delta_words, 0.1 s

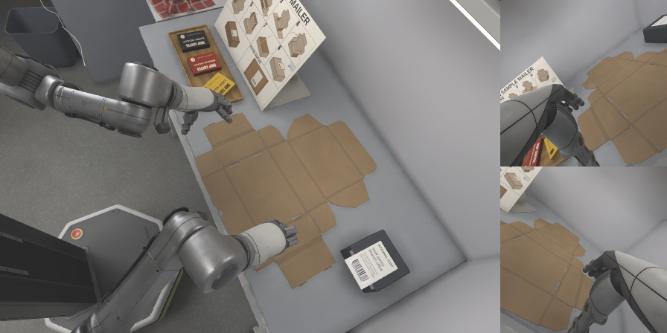R 96 685 127, 9 100 2, 90 -9 42, 104, tips 9 -10 133, 25 112 135, 7 113 135, -11 113 131. L -47 691 436, 8 100 2, -90 9 -42, 104, tips 9 10 133, 25 -112 135, 6 -113 135, -11 -113 131. Base. Camera 1622, 9 90 42, 100 -10 0

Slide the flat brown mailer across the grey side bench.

R right 5 down 3 near 12 tipaway 1t500500500i500500500r500500500 L right 5 up 2 near 12 tipaway 1 B500499499
